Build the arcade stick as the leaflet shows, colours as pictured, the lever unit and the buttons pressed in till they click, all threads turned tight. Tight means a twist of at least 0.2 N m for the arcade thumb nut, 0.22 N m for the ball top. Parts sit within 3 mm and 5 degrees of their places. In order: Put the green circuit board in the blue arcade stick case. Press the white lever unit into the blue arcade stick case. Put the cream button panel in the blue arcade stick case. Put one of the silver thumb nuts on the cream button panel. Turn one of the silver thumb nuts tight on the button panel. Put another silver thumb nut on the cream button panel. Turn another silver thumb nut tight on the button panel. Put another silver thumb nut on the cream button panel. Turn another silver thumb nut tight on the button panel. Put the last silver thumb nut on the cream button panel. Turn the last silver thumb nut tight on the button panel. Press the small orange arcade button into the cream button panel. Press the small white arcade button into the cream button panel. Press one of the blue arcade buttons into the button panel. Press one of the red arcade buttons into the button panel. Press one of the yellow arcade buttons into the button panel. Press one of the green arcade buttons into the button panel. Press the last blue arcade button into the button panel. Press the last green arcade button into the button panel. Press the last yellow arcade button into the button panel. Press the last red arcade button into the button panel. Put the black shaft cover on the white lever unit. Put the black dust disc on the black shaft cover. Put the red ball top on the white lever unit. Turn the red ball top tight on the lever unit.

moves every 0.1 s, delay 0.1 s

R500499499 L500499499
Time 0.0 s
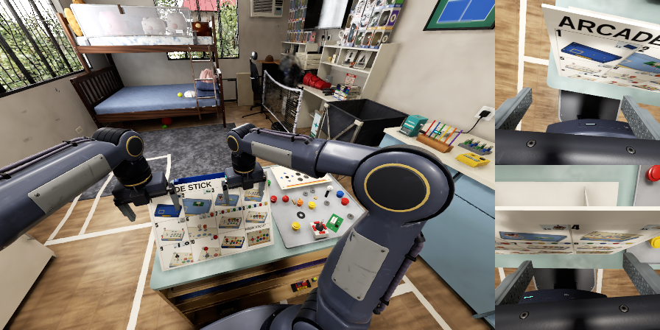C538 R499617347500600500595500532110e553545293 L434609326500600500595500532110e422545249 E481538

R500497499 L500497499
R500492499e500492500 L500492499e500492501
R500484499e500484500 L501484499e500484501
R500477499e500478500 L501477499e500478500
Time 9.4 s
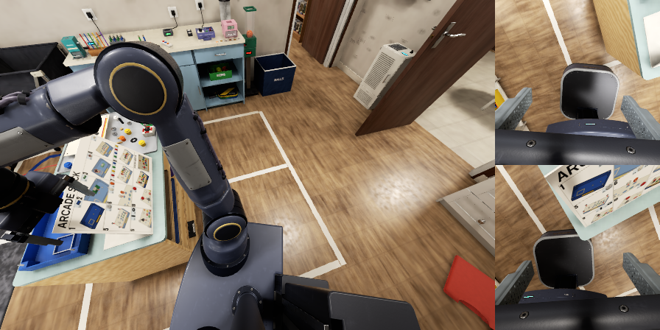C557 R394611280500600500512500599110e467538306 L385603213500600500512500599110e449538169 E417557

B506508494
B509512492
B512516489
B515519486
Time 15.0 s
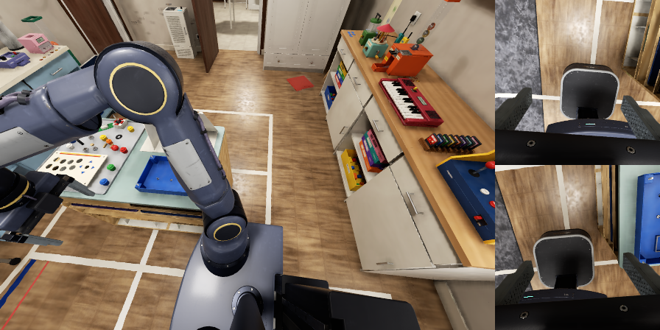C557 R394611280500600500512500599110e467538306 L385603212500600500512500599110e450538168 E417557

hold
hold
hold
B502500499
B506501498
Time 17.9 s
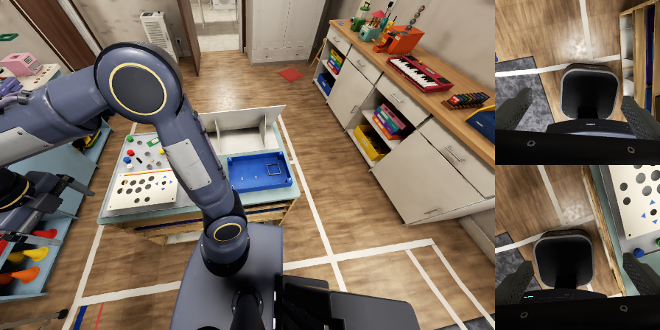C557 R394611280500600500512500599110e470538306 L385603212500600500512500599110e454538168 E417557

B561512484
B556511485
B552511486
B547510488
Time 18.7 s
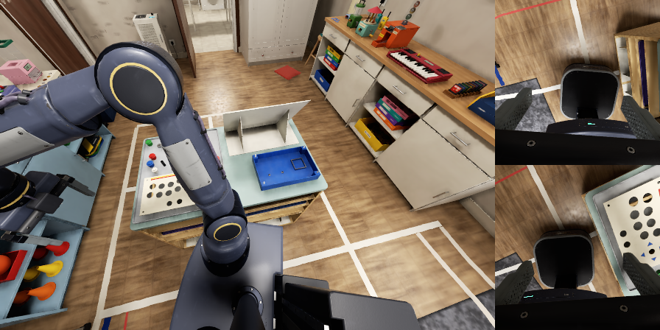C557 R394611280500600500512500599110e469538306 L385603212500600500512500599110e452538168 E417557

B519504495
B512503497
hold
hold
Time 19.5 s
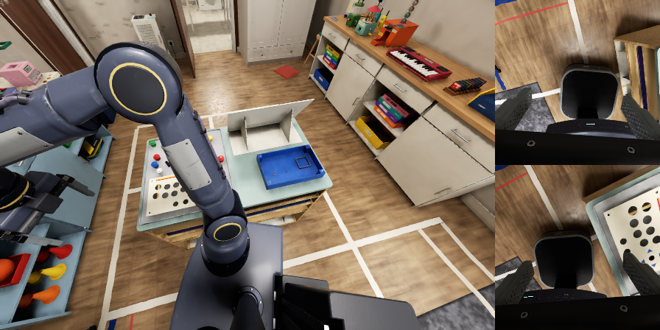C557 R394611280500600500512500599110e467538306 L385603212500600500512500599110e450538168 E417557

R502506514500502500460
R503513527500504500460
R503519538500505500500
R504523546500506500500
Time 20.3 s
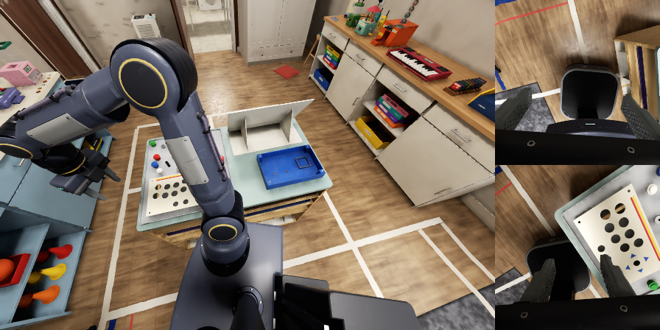C557 R395626308500600499525501597055e469539311 L385603212500600500512500599110e449538168 E417557

R504525550501507500500
R504525550500507500500
R504525550500507500500
R504525551500507501500
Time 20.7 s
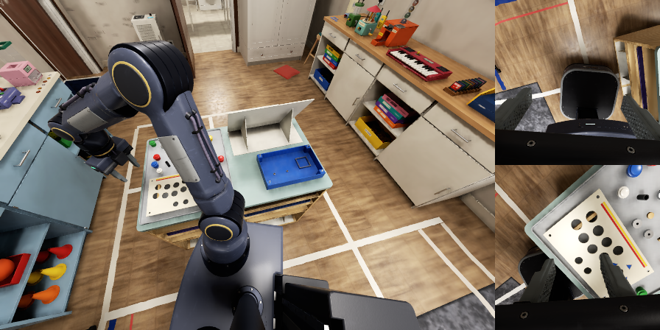C557 R397637329501600499534500594055e466541314 L385603212500600500512500599110e450538168 E417557

R504525550501507501500
R504525549501507500500
R504526550501507500500
R503525550500507501500
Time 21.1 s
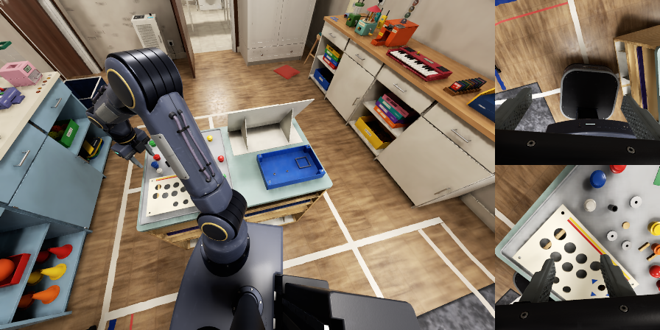C557 R398648350501600500544500590055e458546319 L385603212500600500512500599110e450538168 E417557

R504525550500507501500
R504524549501507500500
R504525550501507500500
R504525551501507500500
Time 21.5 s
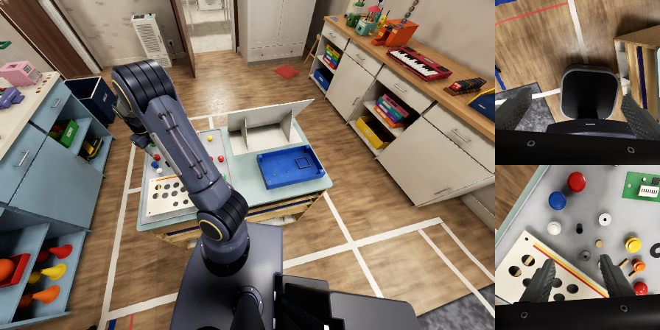C557 R399658371500600500552500585055e451555328 L385603212500600500512500599110e450538168 E417557

R504525549500507501500
R504525549500507501500
R504525550501507500500
R503524547501506500500
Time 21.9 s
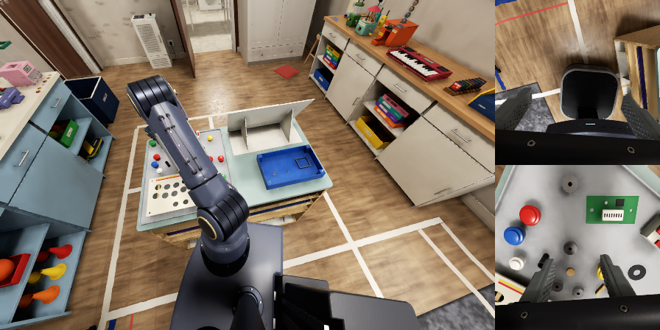C557 R401669392500600499561501579055e445568339 L385603212500600500512500599110e450538168 E417557

R502521542501506501500
R502515531501504501500
R502509519501503500500
R501503508
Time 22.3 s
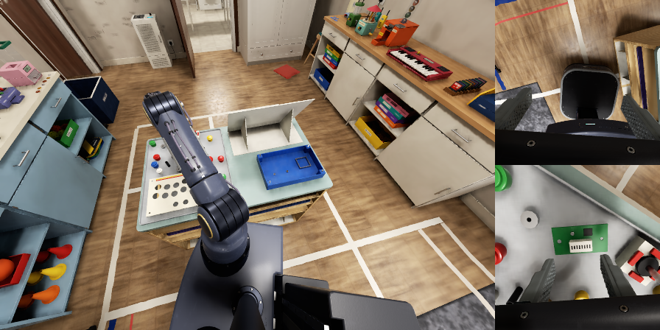C557 R402678408500600500566500575055e442585348 L385603212500600500512500599110e450538168 E417557

R501500502
hold
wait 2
R500498499
R500502499
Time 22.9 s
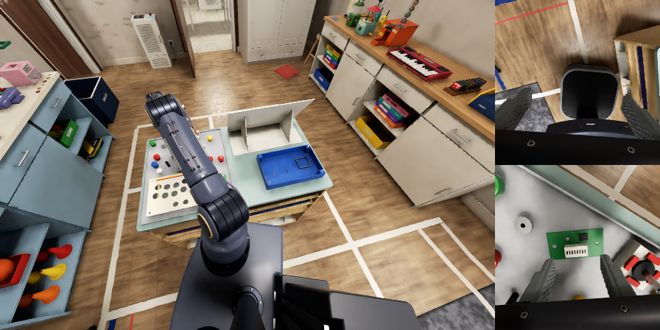C557 R402678409500600500567500574055e442588349 L385603212500600500512500599110e450538168 E417557

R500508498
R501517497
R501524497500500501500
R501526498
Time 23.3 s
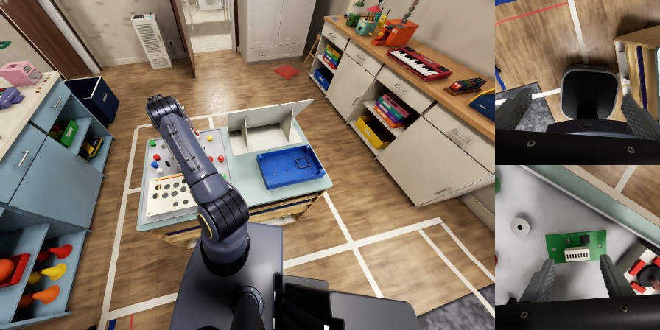C557 R402684409500600500567500574055e441589350 L385603212500600500512500599110e450538168 E417557

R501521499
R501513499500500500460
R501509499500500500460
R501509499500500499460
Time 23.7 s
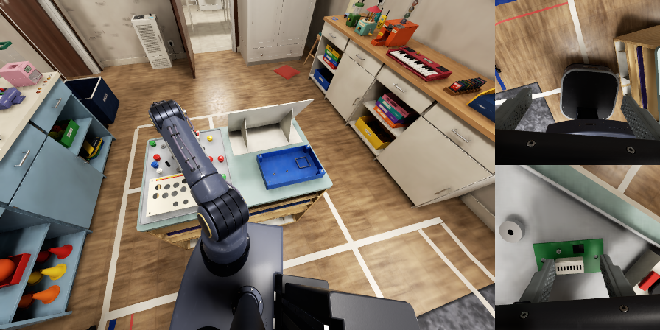C557 R401690409499600500567501574054e440594352 L385603212500600500512500599110e449538168 E417557

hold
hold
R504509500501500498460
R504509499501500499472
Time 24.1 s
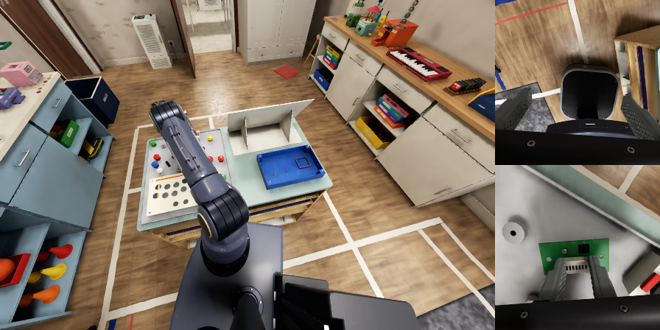C557 R401689410499600499567501574021e440595352 L385603213500600500512500599110e449538169 E417557

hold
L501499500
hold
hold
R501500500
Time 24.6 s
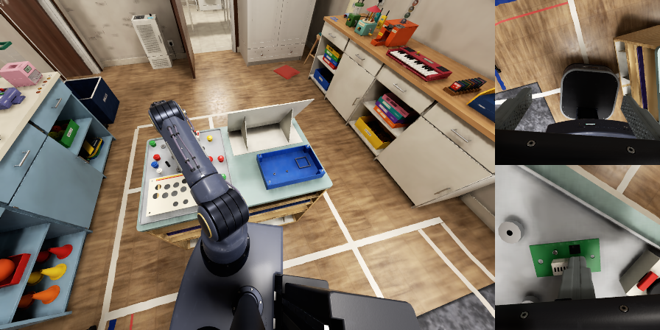C557 R402689410499600500567500574000e440594352 L385603212500600500512500599110e449538168 E417557

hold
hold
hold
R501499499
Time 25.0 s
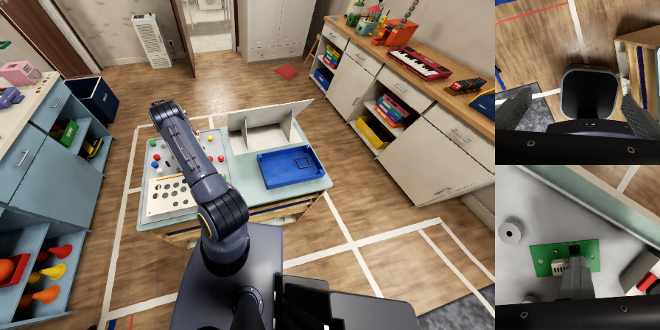C557 R402689409500600500567500574000e440594351 L385603212500600500512500599110e450538168 E417557

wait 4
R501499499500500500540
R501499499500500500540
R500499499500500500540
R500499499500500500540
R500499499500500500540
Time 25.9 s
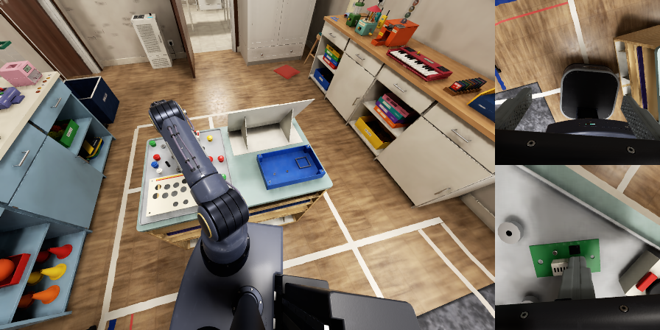C557 R402689409500600500567500574000e441594351 L385603212500600500512500599110e450538168 E417557

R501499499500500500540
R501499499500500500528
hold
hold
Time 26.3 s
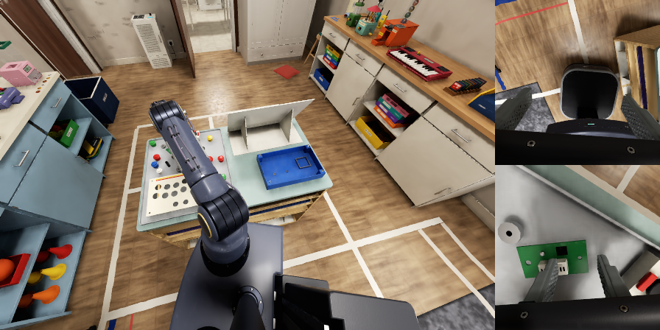C557 R402689409500600500567500574054e440594351 L385603212500600500512500599110e450538168 E417557

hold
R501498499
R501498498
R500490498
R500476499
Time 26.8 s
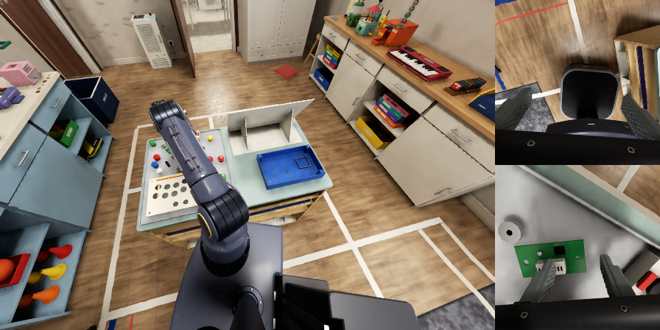C557 R402689409500600499567500574054e441594351 L385603212500600500512500599110e450538168 E417557

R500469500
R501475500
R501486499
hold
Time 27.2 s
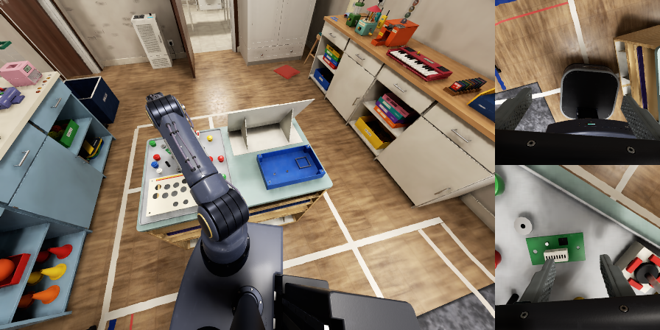C557 R402679409500600500567500574054e442589350 L385603212500600500512500599110e450538168 E417557

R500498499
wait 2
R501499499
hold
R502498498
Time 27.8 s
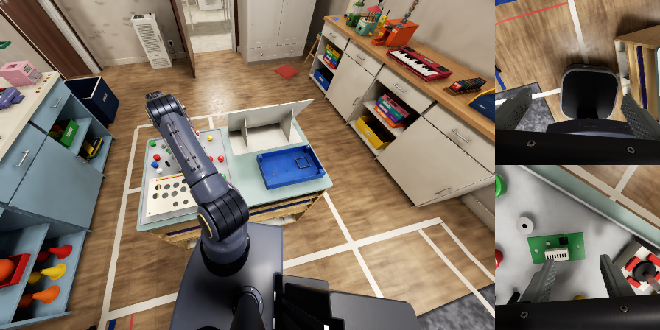C557 R402678409500600500567500574054e442588349 L385603212500600500512500599110e450538168 E417557

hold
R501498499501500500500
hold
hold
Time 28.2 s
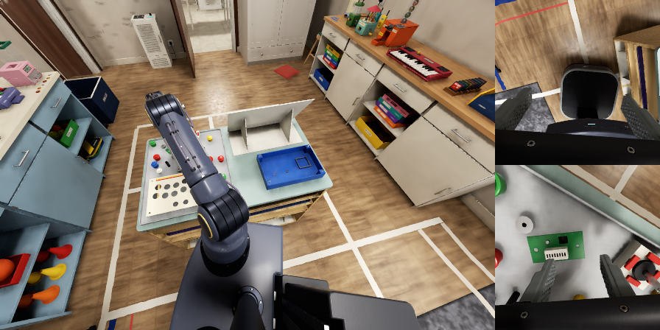C557 R402678409500600500567500574054e442587349 L385603212500600500512500599110e450538168 E417557

R499498496
R496498492
R492499486500499500500
R490499483500498500500
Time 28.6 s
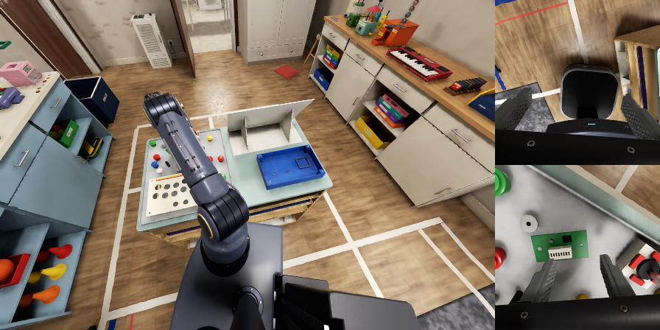C557 R401678407500600500567500575054e441586348 L385603212500600500512500599110e450538168 E417557

R491499485
R495498490
R498499494
hold
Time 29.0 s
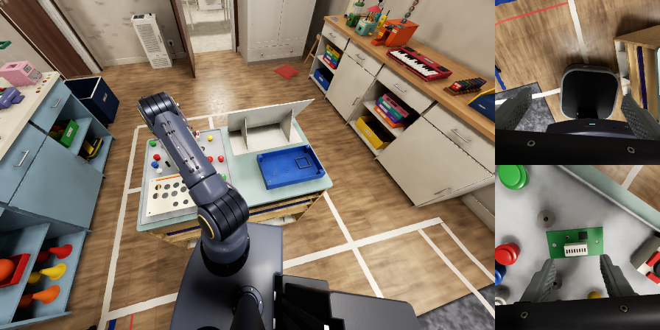C557 R397678402500600500565500576054e440584346 L385603212500600500512500599110e450538168 E417557

hold
hold
R501505499
R501513499
R501523499
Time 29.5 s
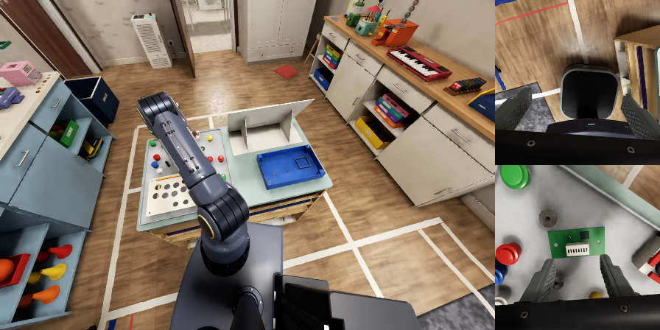C557 R397679402500600500565500576054e439584346 L385603212500600500512500599110e450538168 E417557

R500527499
R500524499
R500518499500500500460
R501509499500500500460
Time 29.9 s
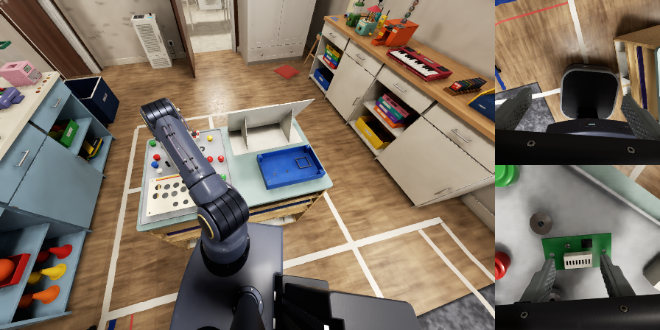C557 R397689402500600500565500576054e438590348 L385603212500600500512500599110e450538168 E417557

R501503499500500501460
R501500499500500501460
R501499499500500500465
hold
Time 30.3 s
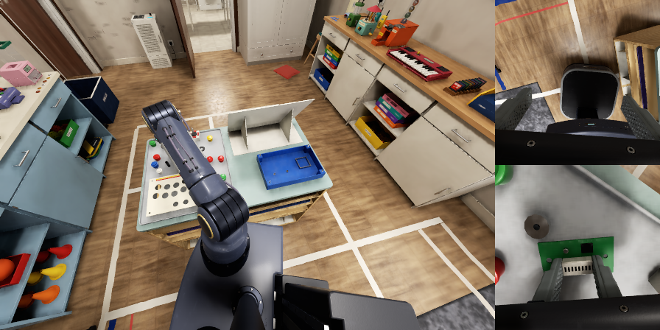C557 R397692402500600500566500576035e438592348 L385603212500600500512500599110e450538168 E417557

hold
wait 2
R501492499
R502484498
R508474496
